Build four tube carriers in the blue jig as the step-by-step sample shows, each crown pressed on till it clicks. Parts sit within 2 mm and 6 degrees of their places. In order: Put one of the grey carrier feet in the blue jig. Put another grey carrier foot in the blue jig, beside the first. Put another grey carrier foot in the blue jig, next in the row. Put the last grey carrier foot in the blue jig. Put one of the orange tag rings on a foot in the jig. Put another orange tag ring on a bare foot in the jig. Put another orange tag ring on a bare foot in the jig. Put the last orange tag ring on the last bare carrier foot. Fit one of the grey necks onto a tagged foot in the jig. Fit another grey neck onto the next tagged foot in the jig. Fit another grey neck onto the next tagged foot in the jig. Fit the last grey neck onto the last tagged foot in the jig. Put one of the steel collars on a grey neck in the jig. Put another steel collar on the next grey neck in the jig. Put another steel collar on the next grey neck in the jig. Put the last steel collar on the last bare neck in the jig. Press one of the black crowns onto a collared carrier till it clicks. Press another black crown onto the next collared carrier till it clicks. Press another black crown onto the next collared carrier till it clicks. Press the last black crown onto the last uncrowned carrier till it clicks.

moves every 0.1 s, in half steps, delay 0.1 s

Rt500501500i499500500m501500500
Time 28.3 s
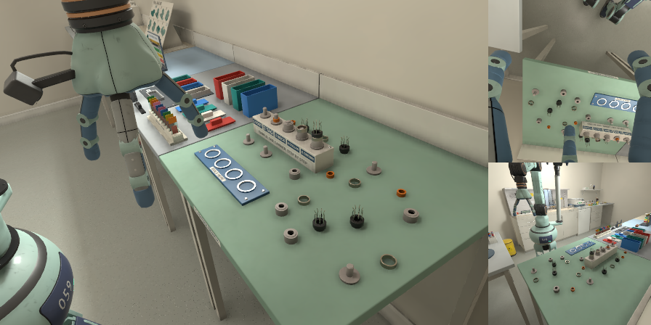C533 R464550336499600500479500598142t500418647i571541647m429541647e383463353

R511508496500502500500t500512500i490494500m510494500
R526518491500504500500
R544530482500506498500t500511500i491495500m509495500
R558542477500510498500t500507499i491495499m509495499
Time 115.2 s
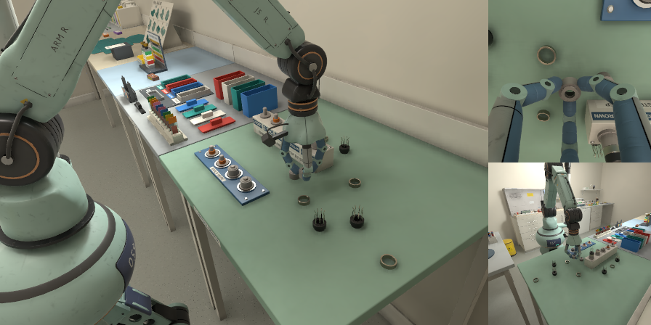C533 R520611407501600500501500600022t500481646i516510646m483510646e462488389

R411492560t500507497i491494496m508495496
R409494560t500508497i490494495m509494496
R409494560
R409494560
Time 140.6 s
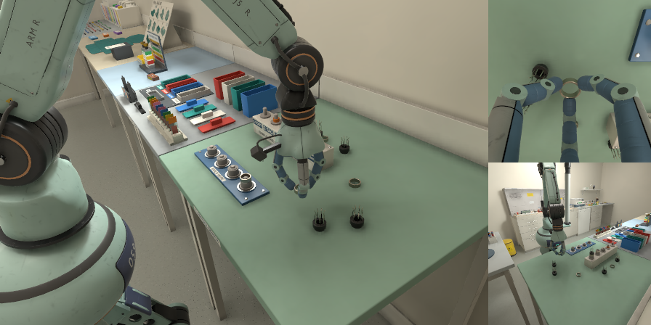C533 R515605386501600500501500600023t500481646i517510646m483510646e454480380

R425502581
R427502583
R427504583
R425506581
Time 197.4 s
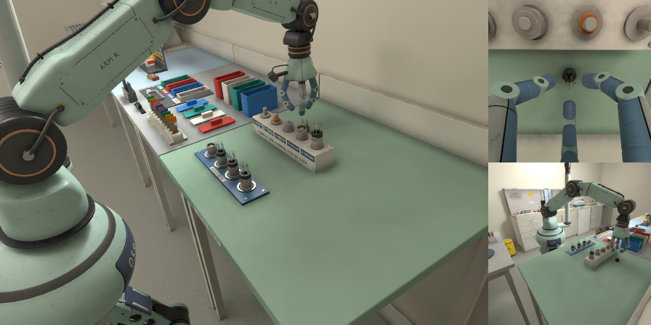C533 R532604475499600499500501600037t500473646i523513647m477513647e467515422

R507518505
hold
hold
hold
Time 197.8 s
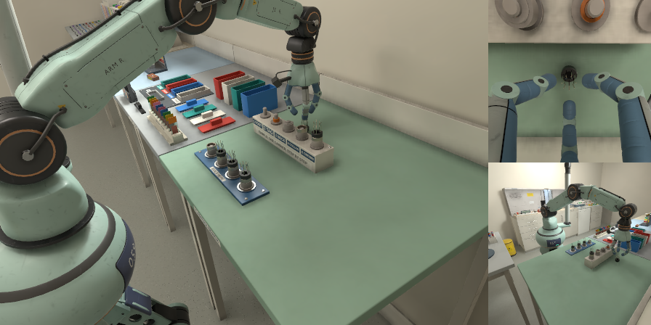C533 R533607476500600500500500600037t500473646i523513647m477513647e469520424

hold
R504518501
R506536501
R504548501
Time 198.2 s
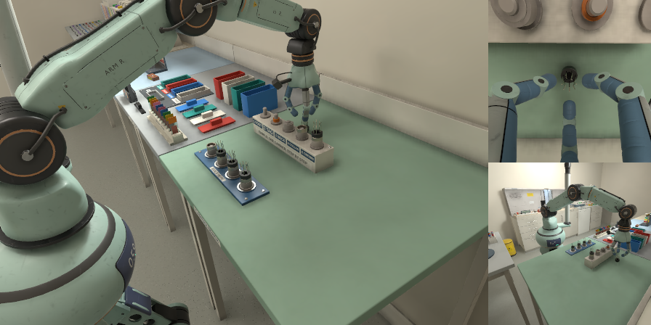C533 R534610476500600500500500600037t500473646i523513647m477513647e469521424

R502550500
R500540500
R500528500
R500512500
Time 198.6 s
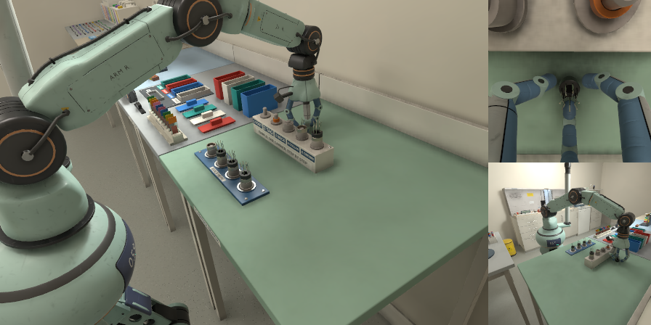C533 R534619476500600500500500600037t500473646i523513647m477513647e471526425

R500504500
hold
Rt500504500i495497500m504498500
hold
Rt500504500i495497500m505498500
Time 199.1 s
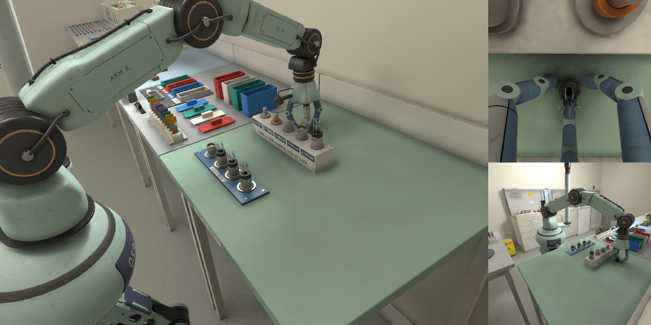C533 R534620476500600500500500600033t500475646i521512647m478512647e471527425

Rt500504500i495497500m505498500
Rt500504500i495497500m504498500
Rt500504500i495497500m504497500
Rt500502499i496498498m503498498
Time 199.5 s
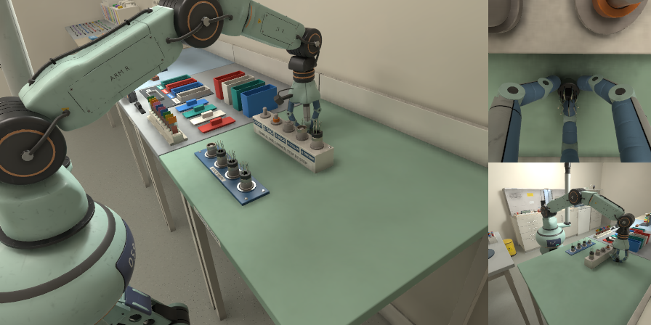C533 R534620476500600500500500600025t500479647i516509648m482511647e471527425

Rt500505498i492496496m508495496
Rt500508496i489494493m512493494
hold
R500498500
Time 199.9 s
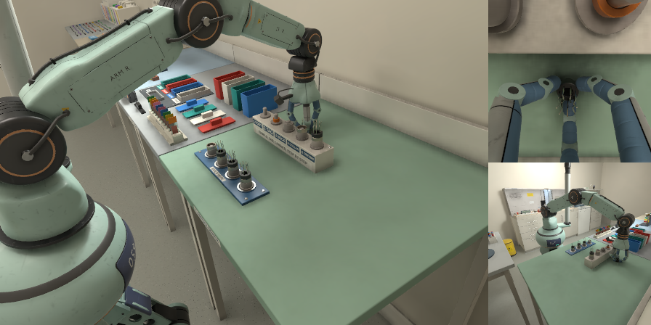C533 R534620476500600500500500600022t500479646i515508646m483510646e471527425

R500488500m510494495
R500474500
R494454499
R485438495
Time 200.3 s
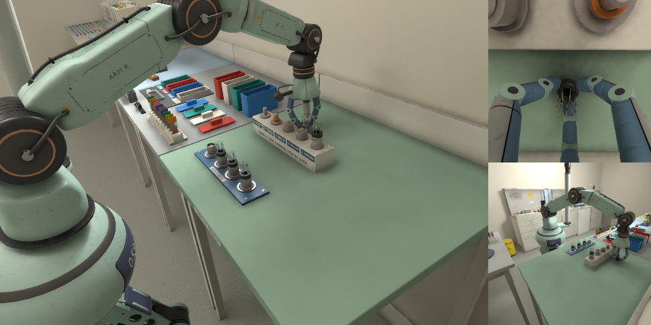C533 R534616476500600500500500600022t500479646i515508646m483510646e471525425

R466428487
R447426481
R427436477
R416452473
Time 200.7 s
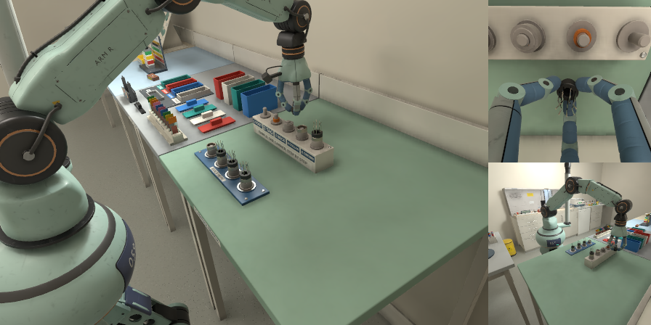C533 R525601473500600500500500600022t500479646i515508646m483510646e465510421

R410470470i491494496m510493495
R405482467
R403492467
R402498469
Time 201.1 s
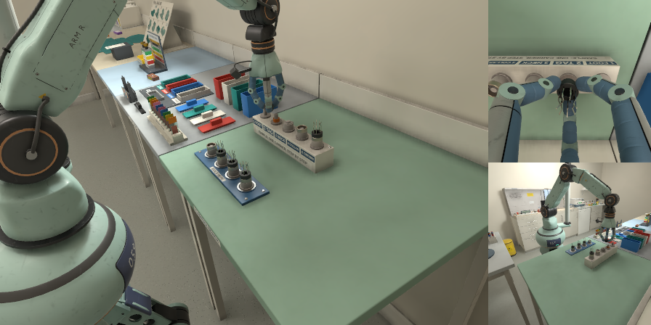C533 R504595466501600500500500600022t500479646i515508646m483510646e453491414

R404506469
R404512469
R405520467
R409526468
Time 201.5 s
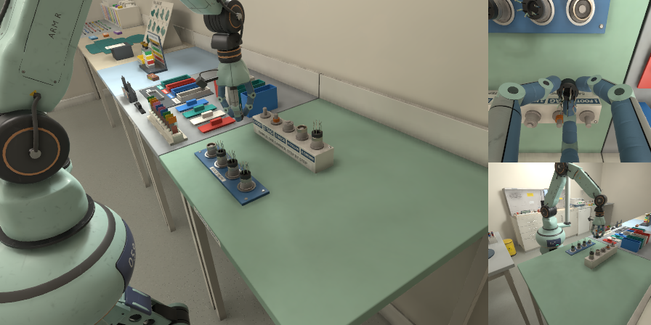C533 R483597459501600500500500600022t500479646i515508646m483510646e442481408

R420530474
R433532479
R456532485
R473530491
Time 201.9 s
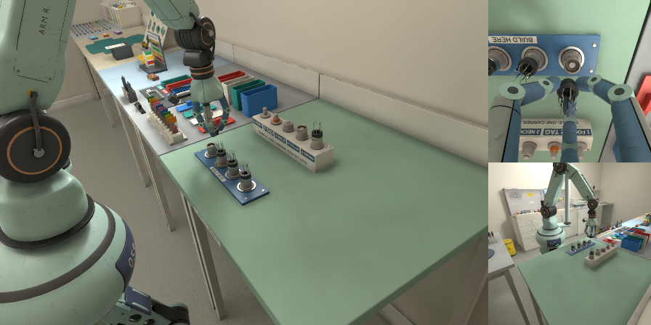C533 R466604454501600500500500600022t500479646i515508646m484510646e435476405

R489518496
hold
Rt500509496i491494495m509492495
hold
R500502502t500512495i487492493m513490492
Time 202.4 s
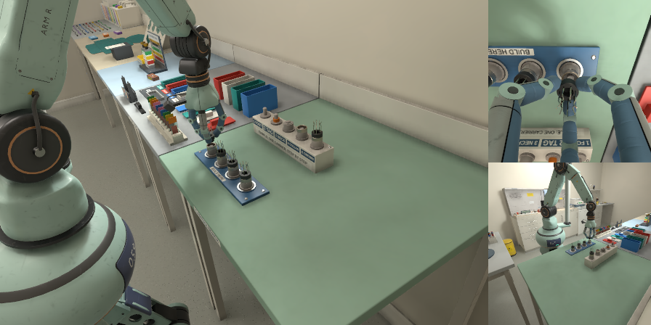C533 R464607453500600500500500600022t500479646i515508646m483510646e436477406

R499510504t500523488i474485482m526483481
R497520504t500533478i463478467m538477466
R497520504t500534477i463478466m538477465
R500516502
